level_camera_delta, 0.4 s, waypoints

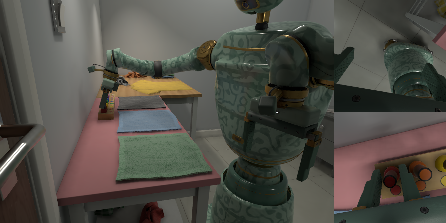R -283 266 874, -32 94 -8, -22 1 98, 28. L 222 223 372, 1 100 0, -53 0 85, 110. Base. Camera 1132, 1 32 95, 100 -2 0

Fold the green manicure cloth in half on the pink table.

R500494500 L499500501500502500500 B500500500
